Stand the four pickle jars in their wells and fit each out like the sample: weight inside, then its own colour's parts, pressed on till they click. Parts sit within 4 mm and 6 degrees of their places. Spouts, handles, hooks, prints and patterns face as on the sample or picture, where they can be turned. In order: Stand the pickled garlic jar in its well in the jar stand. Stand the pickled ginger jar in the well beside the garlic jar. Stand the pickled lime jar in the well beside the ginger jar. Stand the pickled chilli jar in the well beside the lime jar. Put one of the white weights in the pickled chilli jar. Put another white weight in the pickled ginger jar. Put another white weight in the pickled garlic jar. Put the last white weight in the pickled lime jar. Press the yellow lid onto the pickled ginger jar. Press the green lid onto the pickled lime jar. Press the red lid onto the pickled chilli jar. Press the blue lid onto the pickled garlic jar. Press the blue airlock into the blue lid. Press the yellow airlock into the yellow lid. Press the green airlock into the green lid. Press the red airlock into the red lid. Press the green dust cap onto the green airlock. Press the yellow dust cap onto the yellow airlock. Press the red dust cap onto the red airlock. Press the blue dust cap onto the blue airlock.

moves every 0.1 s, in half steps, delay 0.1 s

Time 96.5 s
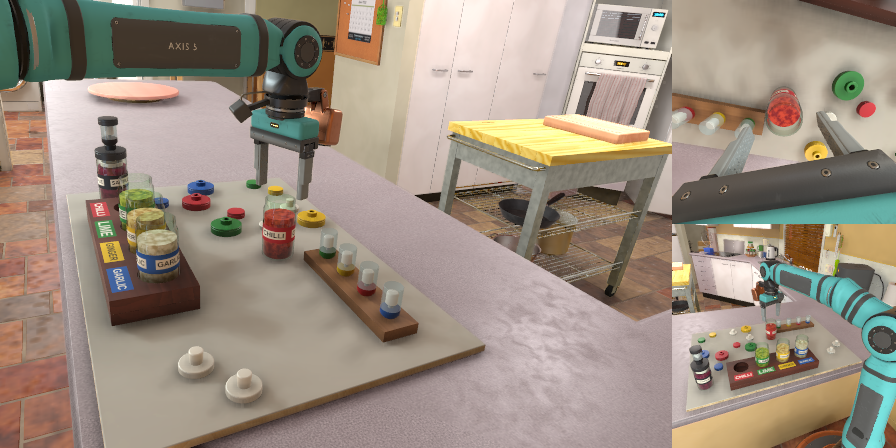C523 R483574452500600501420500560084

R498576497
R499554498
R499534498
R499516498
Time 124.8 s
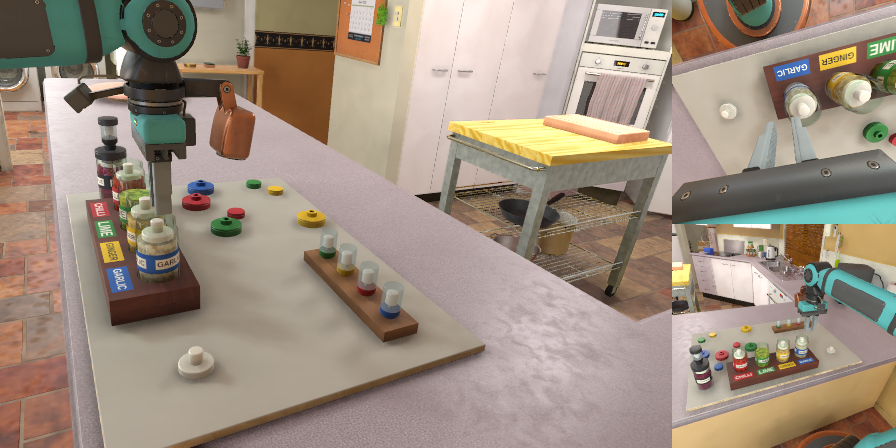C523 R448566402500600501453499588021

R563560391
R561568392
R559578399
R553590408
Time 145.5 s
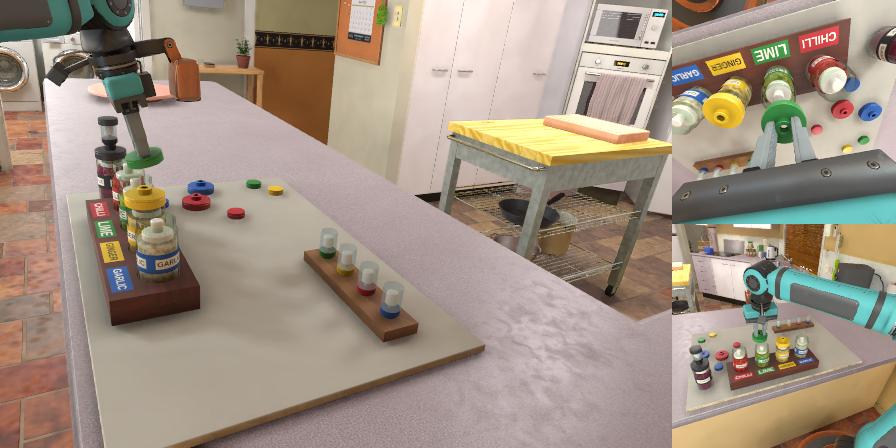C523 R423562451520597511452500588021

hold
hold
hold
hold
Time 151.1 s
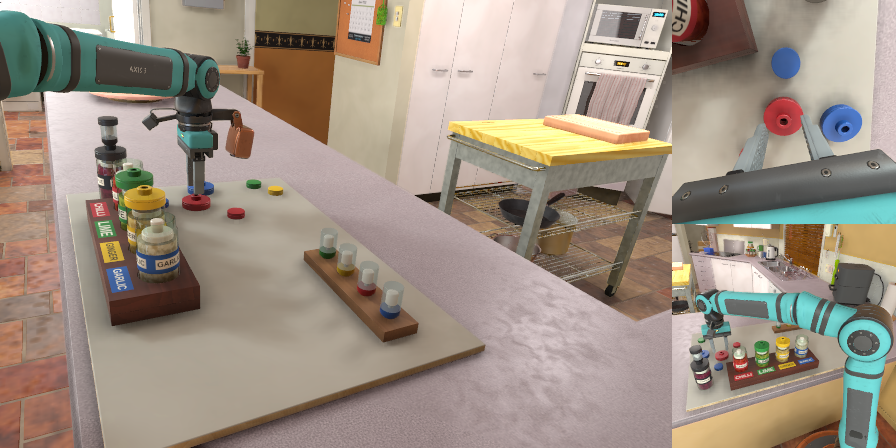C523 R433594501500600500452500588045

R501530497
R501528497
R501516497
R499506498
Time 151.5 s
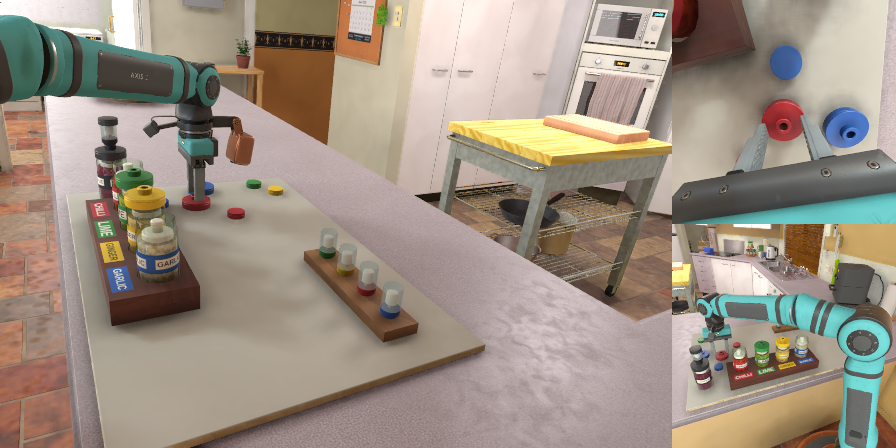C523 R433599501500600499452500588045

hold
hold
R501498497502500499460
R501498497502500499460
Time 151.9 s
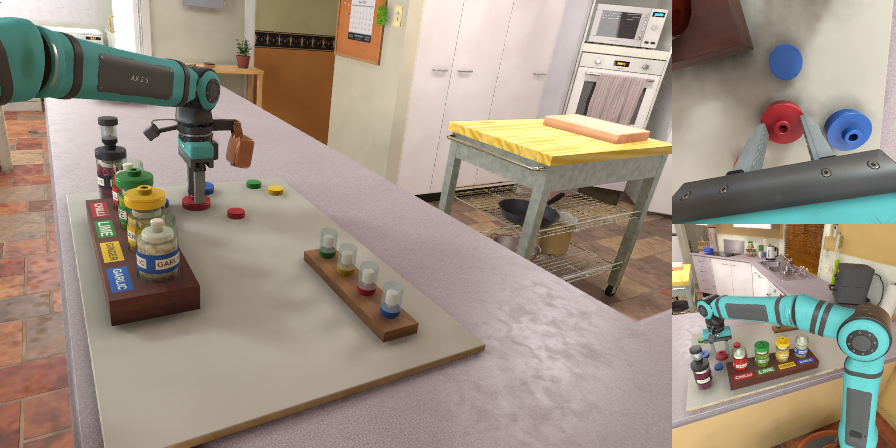C523 R433600501500600500452500588045

R499498496500500500460
R498496497
hold
hold
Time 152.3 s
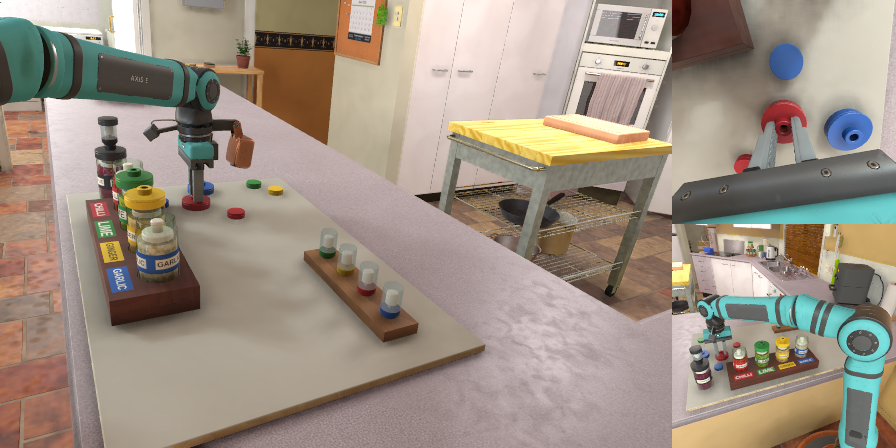C523 R433600501500600500452500588021

R499482498
R499456498
R499420498
R498388497
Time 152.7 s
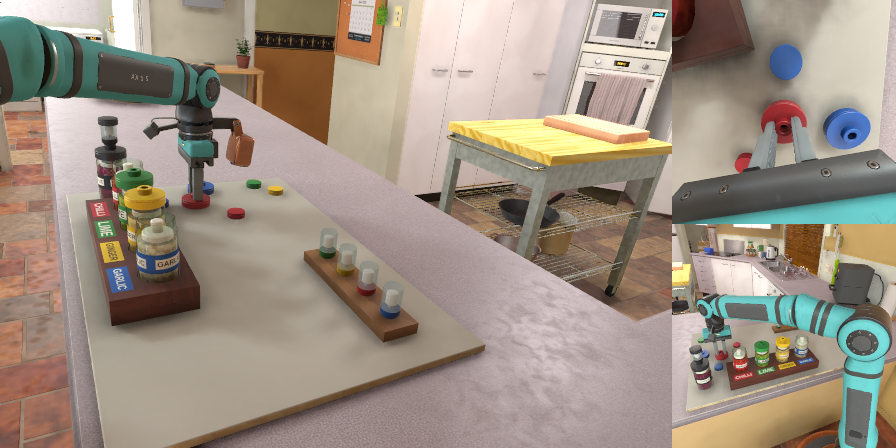C523 R433598501500600499452501588021

R493370486503500498500
R481366472506500491500
R466378451508500487500
R447398430509500484500
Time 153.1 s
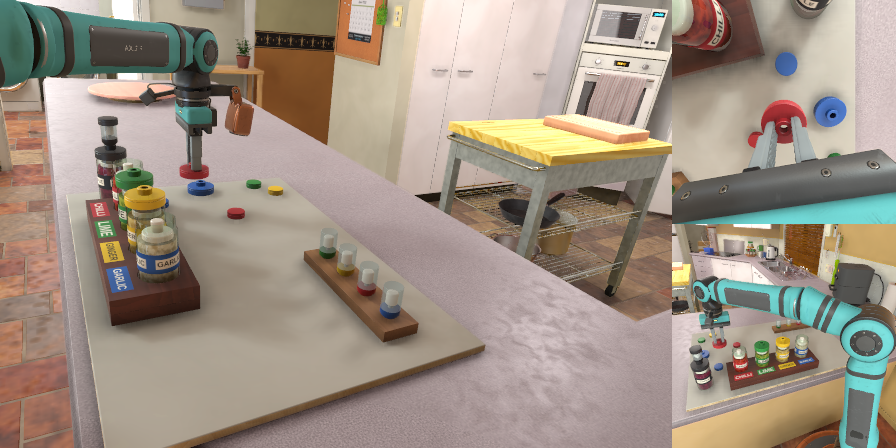C523 R432579500501600501452500588021

R435420413510500483500
R426442400509500482500
R422460394509500482500
R419472393509500482500
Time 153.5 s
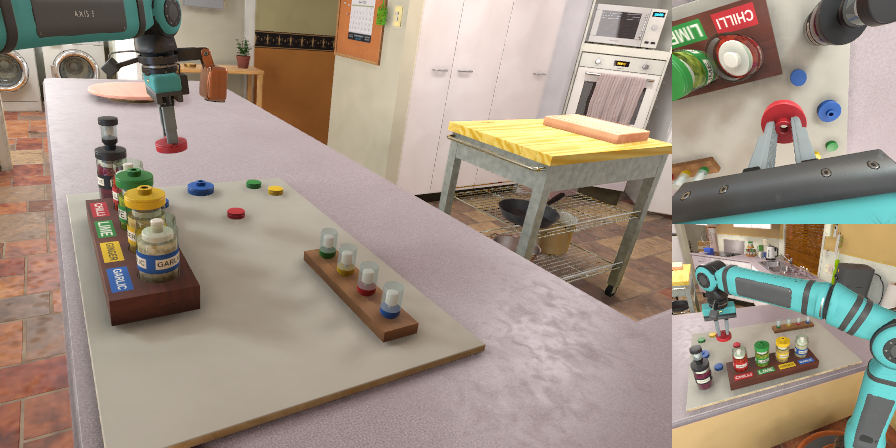C523 R423565488511599506452500588021

R426488403507500485500
R440504420506500491500
R461512447504500495500
R478510472
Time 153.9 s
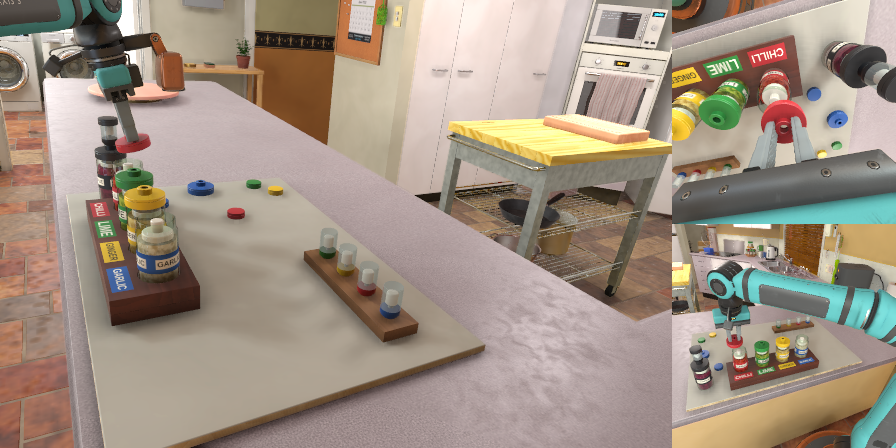C523 R411562472520597511452500588021

R491504487
hold
hold
hold
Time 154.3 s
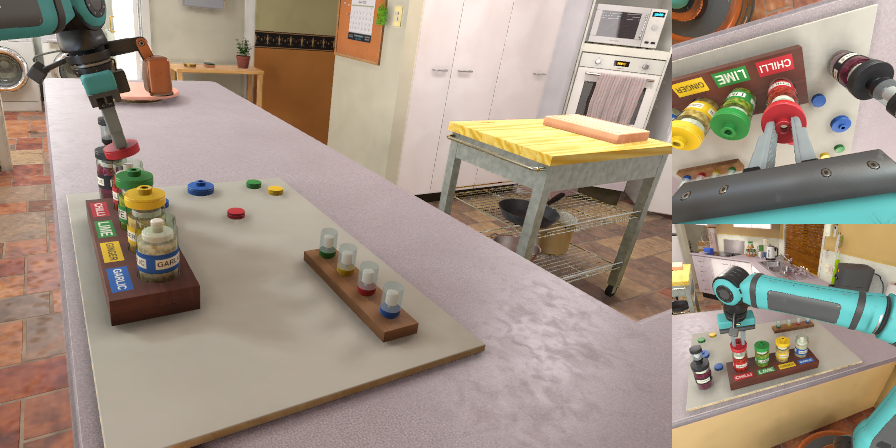C523 R408564469521597511452500588021

R500506500
R501516502
R504520502
R507516503
R508510502
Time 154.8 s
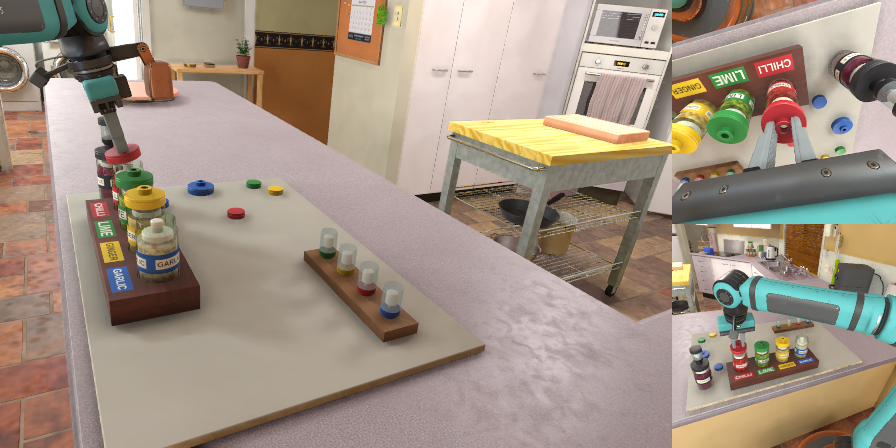C523 R409566469521597511452500588021

R507508500498500501500
R504508499494500512500
R503510501489498522500
R503510501483500531500
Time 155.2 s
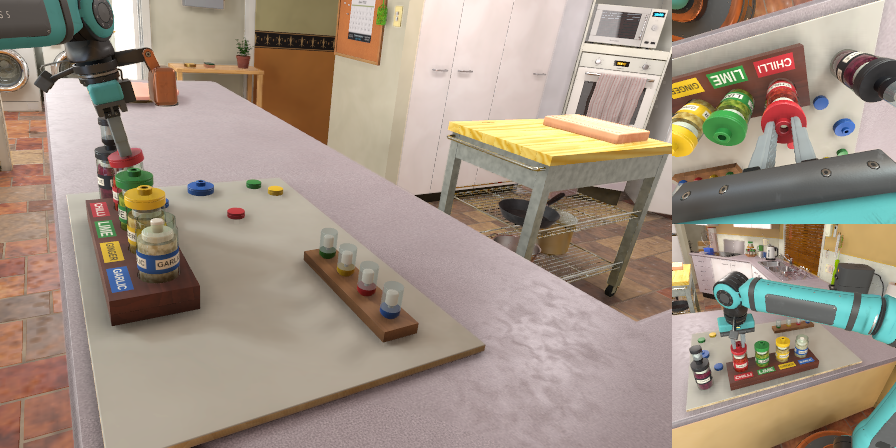C523 R410568469518598510452500588021

R501512502482500534500
R500518500485500525500
R499526498
R498526497
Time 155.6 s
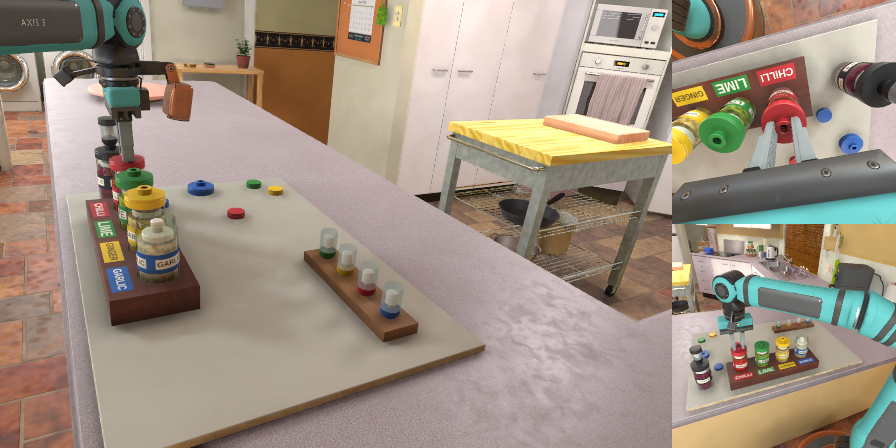C523 R410571470501600501452500588021

R498530497
R499530498
R497526499
R497510499
R497492499
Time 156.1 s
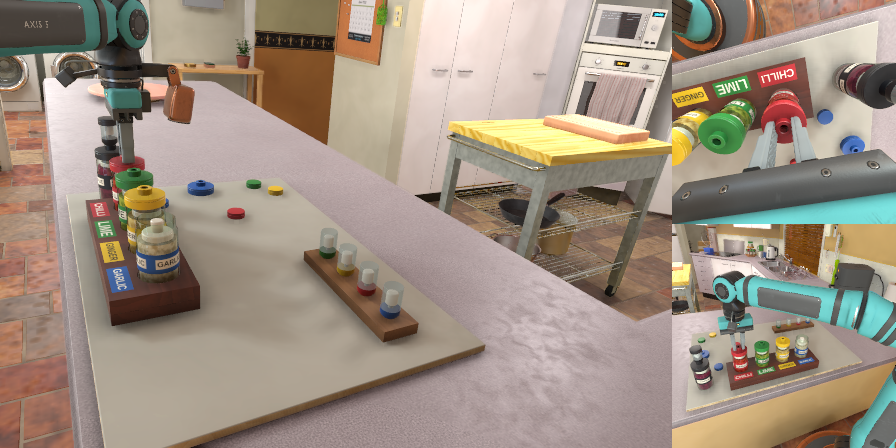C523 R410571470501600500452500588021

R497488499
R498486497
hold
hold
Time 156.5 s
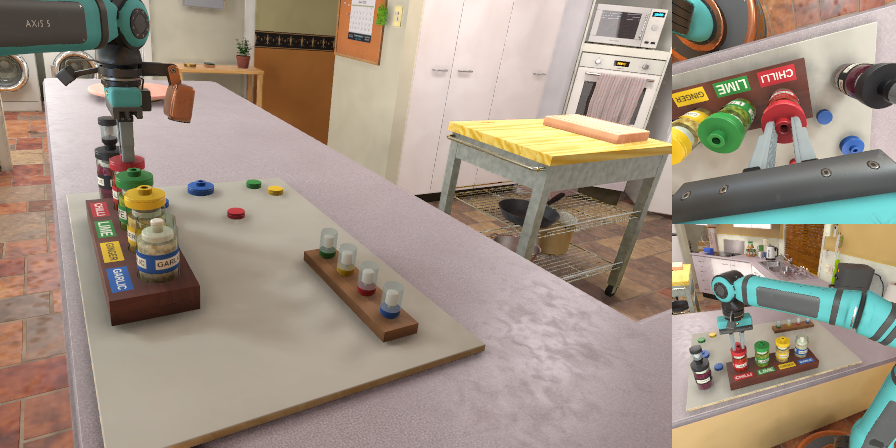C523 R410570470500600500452500588021

hold
R499494498
R499498498
R499502498
R499504498500500500514
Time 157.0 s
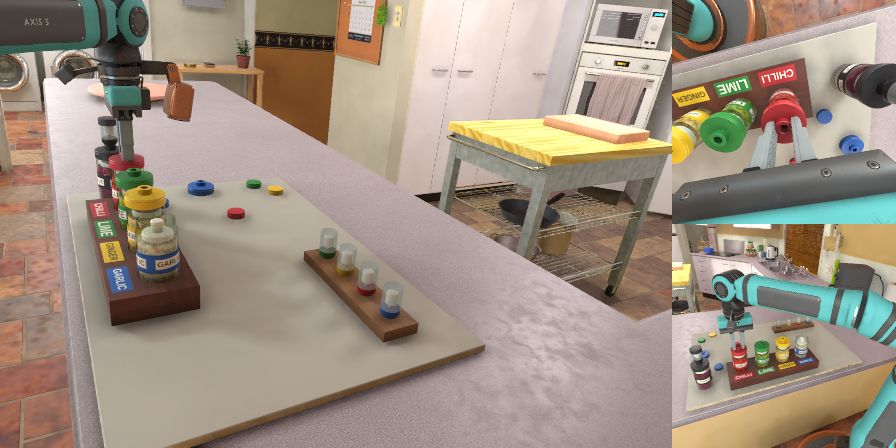C523 R410570470500600500452500588021

hold
hold
hold
R499486498
R499464498
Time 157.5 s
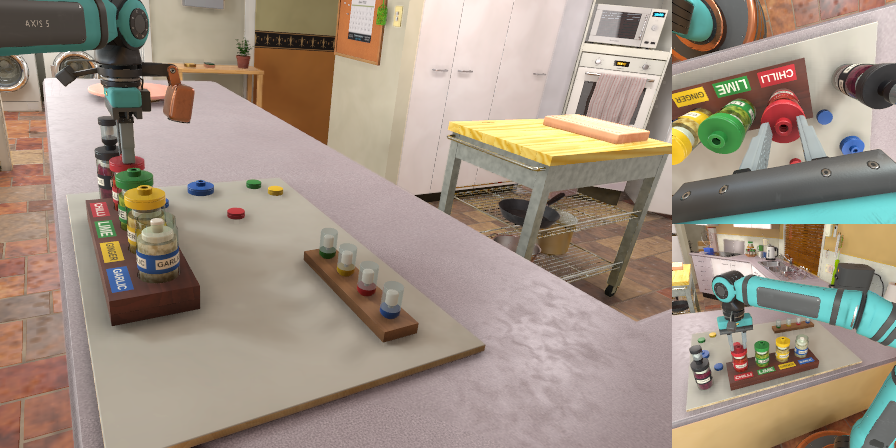C523 R410571470500600500452500588035

R504450512
R512454535
R524478563500500500510
R534512591
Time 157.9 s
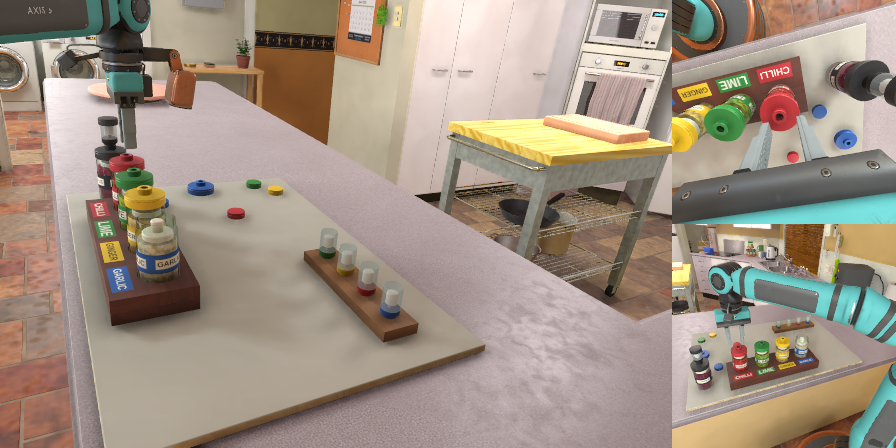C523 R411564473501600500452500588035

R537536603
R539552609
R540558606
R540562606
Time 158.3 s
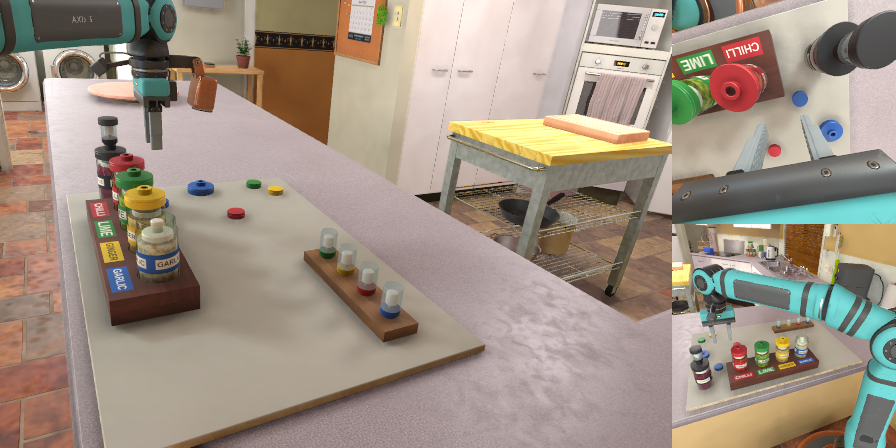C523 R418570490500600500452501588045

R540564606
R540564606
R538566605
R538568600
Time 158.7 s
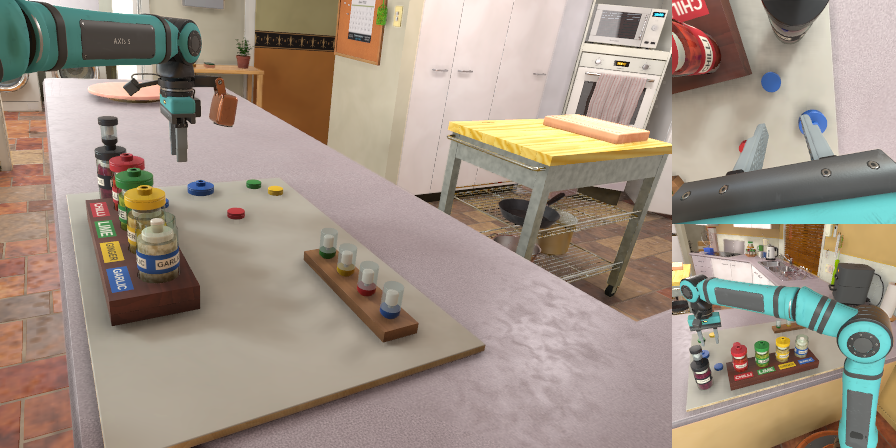C523 R424580508500600499452501588045

R531568588
R524564566
R514548541
hold
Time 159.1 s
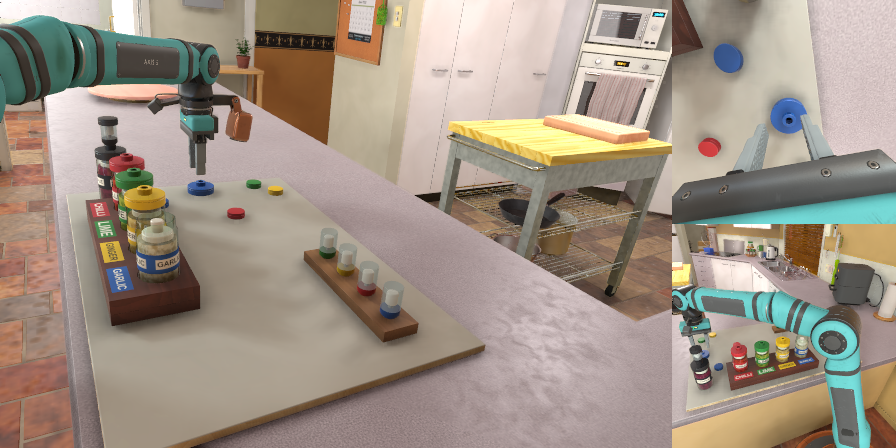C523 R430592522500600499452501588045

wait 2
R499498498
hold
R499500498
R501514497
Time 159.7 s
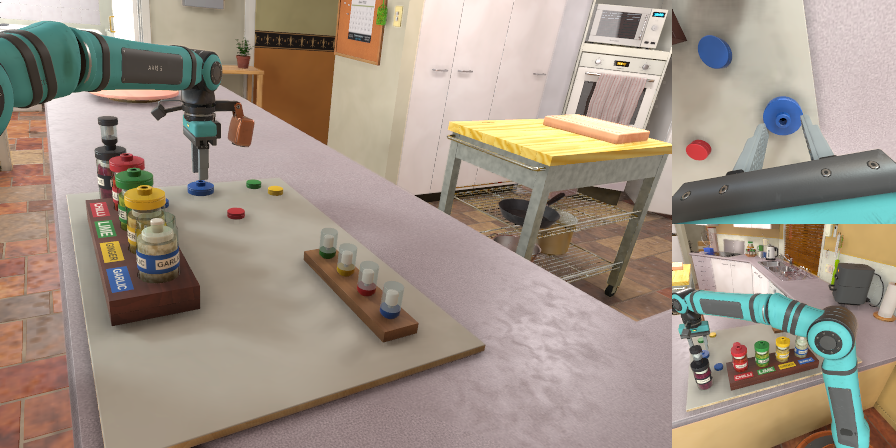C523 R430594524500600500452500588045

R502528496
R502532496
R501524497
R498512497
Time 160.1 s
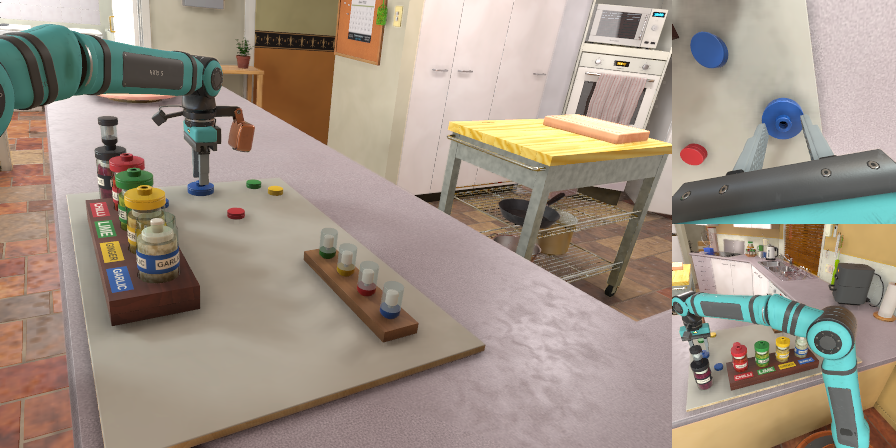C523 R430598524500600500452500588045

R498504497
hold
R501498497501500502460
R501498497501500502460
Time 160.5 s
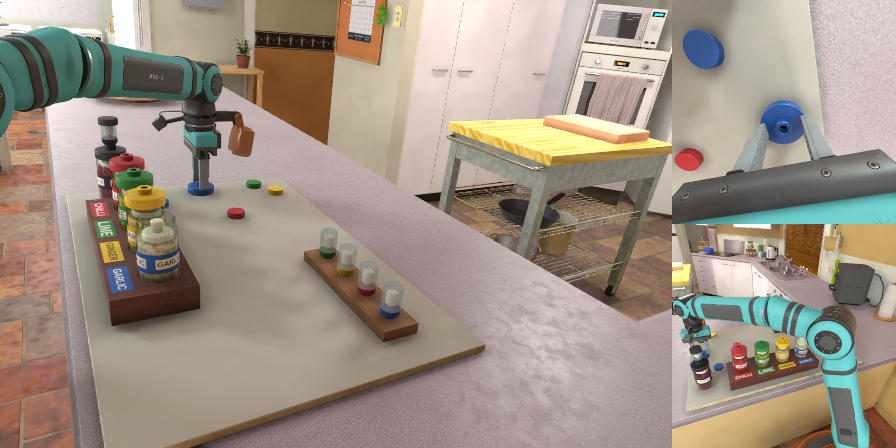C523 R430600524500600500452500588045

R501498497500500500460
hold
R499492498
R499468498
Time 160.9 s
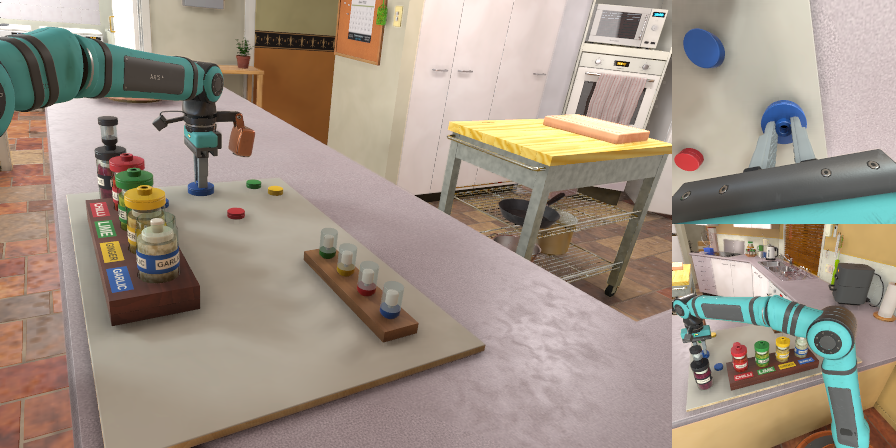C523 R430600523500600500452500588019

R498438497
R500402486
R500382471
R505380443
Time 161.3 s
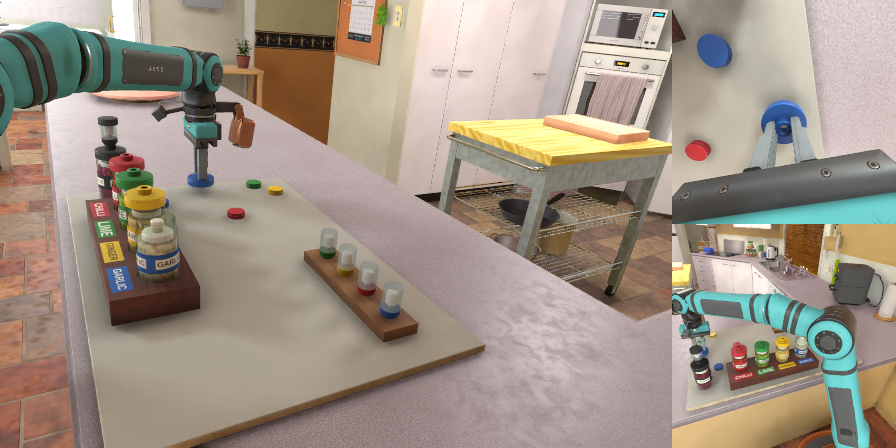C523 R430593523500600500452500588020

R505390416
R509414389
R510436374502500499500
R512454366504500495500
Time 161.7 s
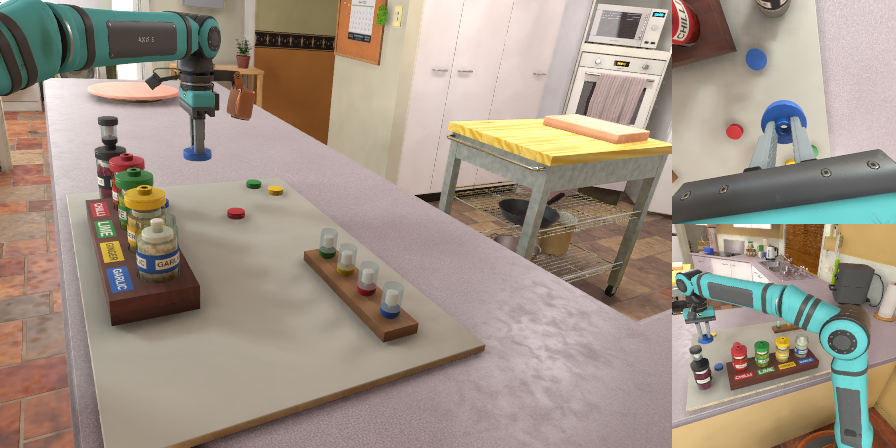C523 R431575512500600500452500588019

R511464361504500492500
R511468358503500491500
R511470358503500491500
R513470360503500491500
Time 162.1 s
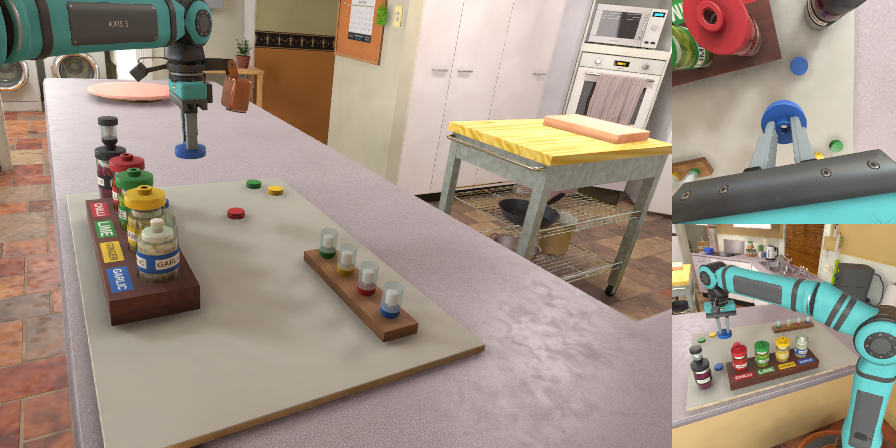C523 R433568490503600503452499588019

R513470360505500489500
R513470360505500489500
R511470358505500489500
R511470358504500492500
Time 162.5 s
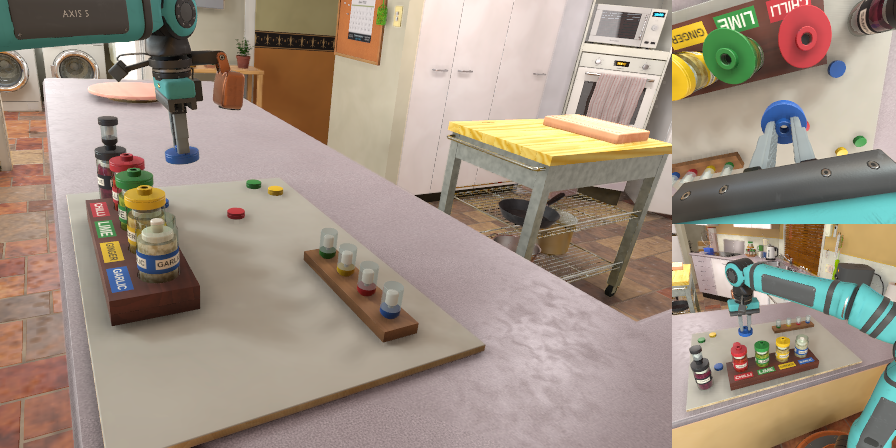C523 R435564468509599505452500588019

R510470359504500492500
R513470360503500491500
R513470360503500491500
R513472360503500491500
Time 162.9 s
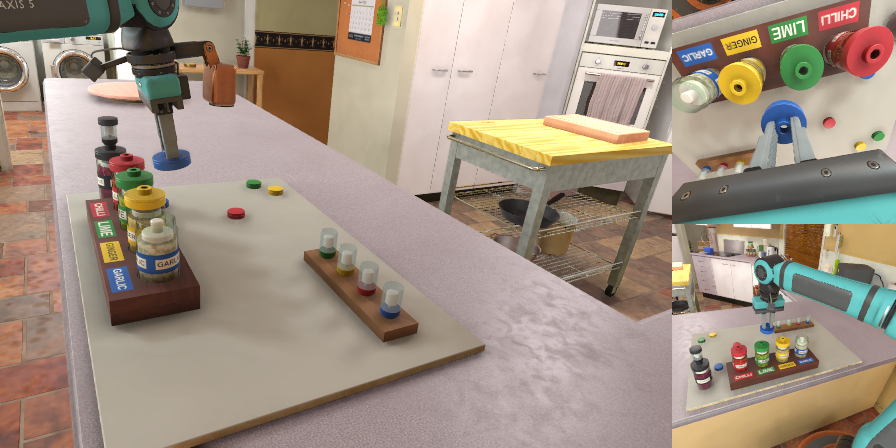C523 R437559445513599508452499588019

R511478361503500491500
R512494366503500491500
R510512374503500491500
R507536405
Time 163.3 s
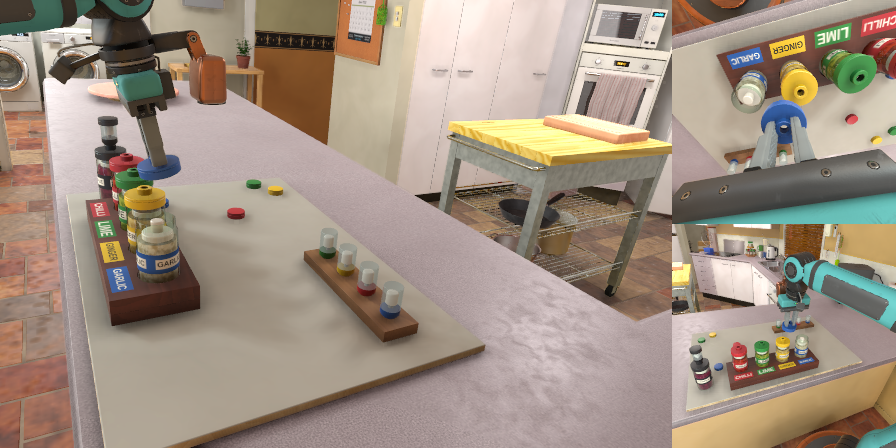C523 R440556423518598511452499588019

R503550437
R501542470
hold
R501506497
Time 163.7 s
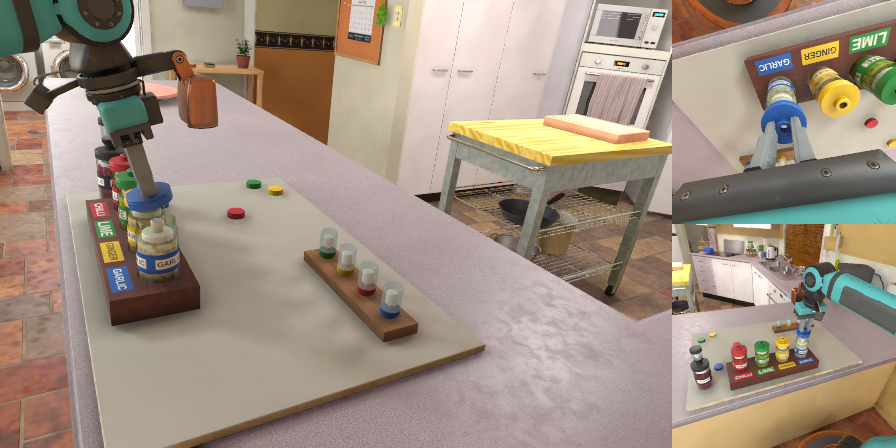C523 R441563410521597511452500588019

hold
hold
hold
R498510501
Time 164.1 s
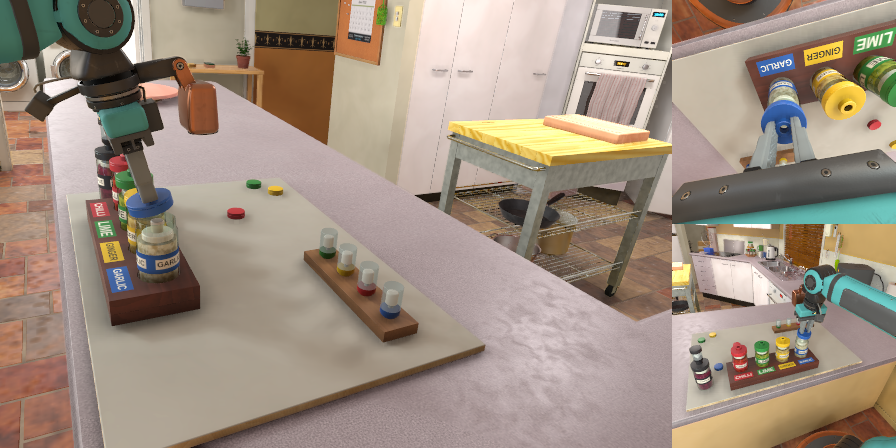C523 R441564409521597511452500588019

R499518503
R502522506
R505516507
R506512505
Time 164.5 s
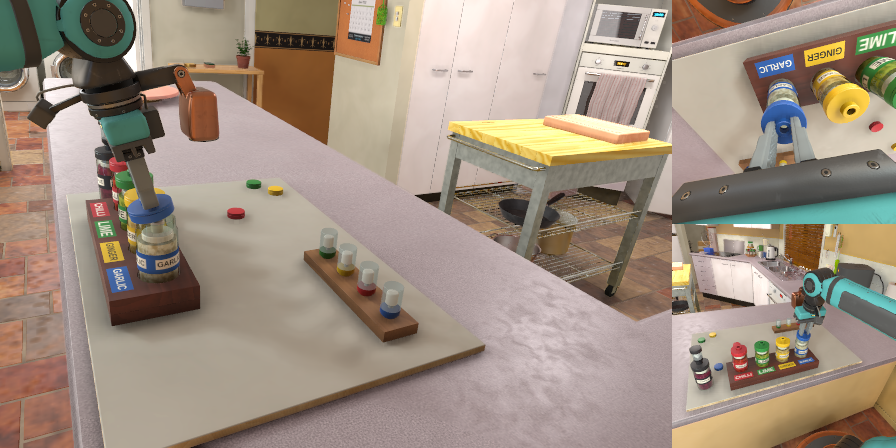C523 R441566410521597511452500588019

R507510503
R504508502495500511500
R504508502489500522500
R502508503481500532500
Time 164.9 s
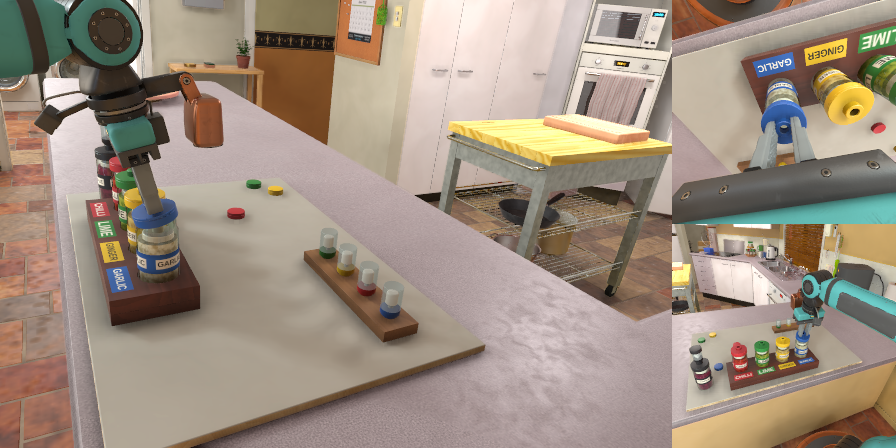C523 R442568410518598510452500588019

R502512503481500535500
R500520500485500525500
R499528498
R499528498
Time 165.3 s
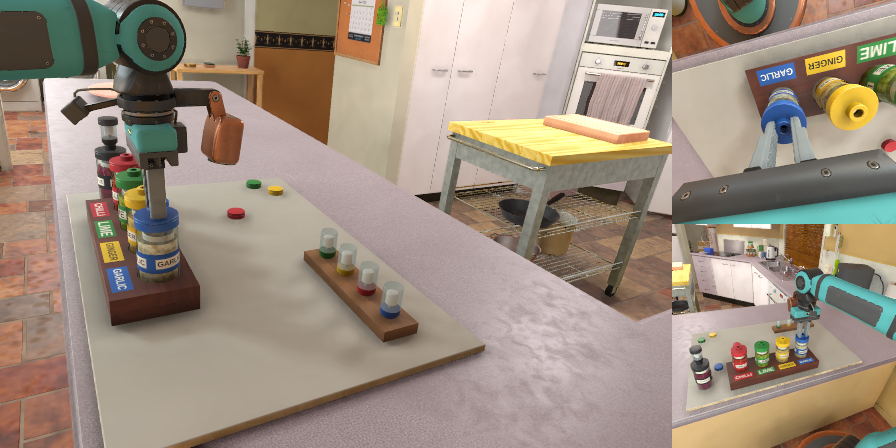C523 R443571411501600501452500588019

R497532499
R497532499
R498528501
R497512499
